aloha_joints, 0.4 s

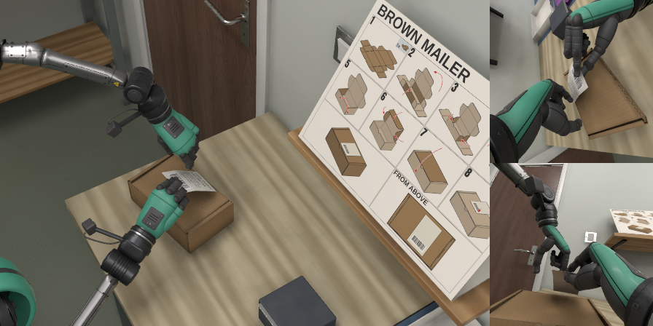R joints -1 1 -14 120 25 -4 -3, 543 -64 949, 83 47 -32, 45 -20 87, 0, tips 15 39 124, 17 50 125, 6 44 66, -10 41 59, -22 41 54. L joints 122 16 -120 74 -58 47 141, 603 -2 936, 20 25 -95, -18 96 21, 26, tips 15 -19 125, 15 -75 126, 6 -44 75, -10 -40 66, -21 -39 60. Torso joints 211. Base. Camera 33 -894 2083, 44 51 -74, 75 -66 -1
[2.122, 0.274, -2.099, 1.293, -1.015, 0.823, 2.469, 0.27, 0.015, -0.019, 0.125, 0.015, -0.075, 0.126, 0.006, -0.044, 0.075, -0.010, -0.040, 0.066, -0.021, -0.039, 0.060, -0.025, 0.024, -0.241, 2.100, 0.440, -0.070, -0.058, 0.00, 0.015, 0.039, 0.124, 0.017, 0.050, 0.125, 0.006, 0.044, 0.066, -0.010, 0.041, 0.059, -0.022, 0.041, 0.054, 0.211, 0.000, 0.000, 0.000]

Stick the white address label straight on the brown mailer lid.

[2.122, 0.273, -2.099, 1.294, -1.016, 0.822, 2.470, 0.27, 0.015, -0.019, 0.124, 0.015, -0.075, 0.126, 0.006, -0.044, 0.075, -0.010, -0.040, 0.066, -0.021, -0.039, 0.060, -0.025, 0.020, -0.242, 2.101, 0.438, -0.071, -0.059, 0.00, 0.015, 0.045, 0.123, 0.018, 0.045, 0.124, 0.006, 0.044, 0.066, -0.011, 0.042, 0.059, -0.021, 0.040, 0.054, 0.211, 0.000, 0.000, 0.000]
